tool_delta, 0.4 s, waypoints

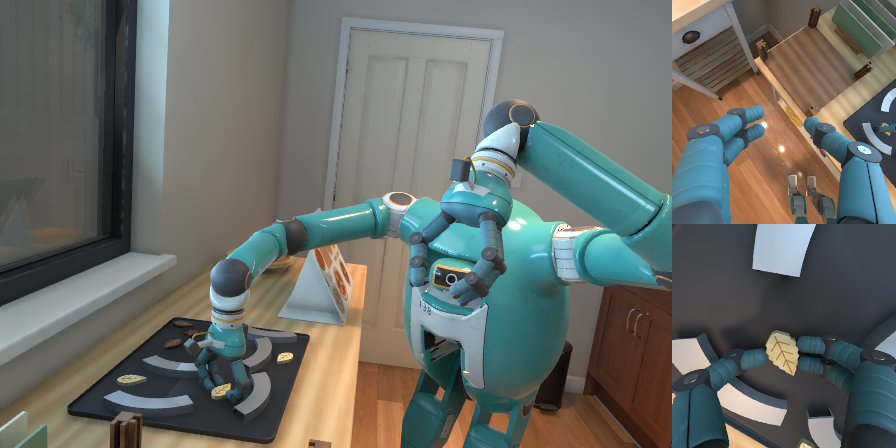R -171 493 832, -2 100 2, -76 -3 65, 29, tips 0 -25 128, 12 21 130, -12 21 130. L 143 151 549, -37 84 -39, -71 1 70, 44, tips 0 31 146, 12 -30 146, -12 -30 146. Base. Camera 496, 2 17 99, 99 -10 0

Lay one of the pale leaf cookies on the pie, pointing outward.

R500501460500504500484t500504499i500497499m500497499 L500500500500500500501t500500500i500500500m500500500 B500500500
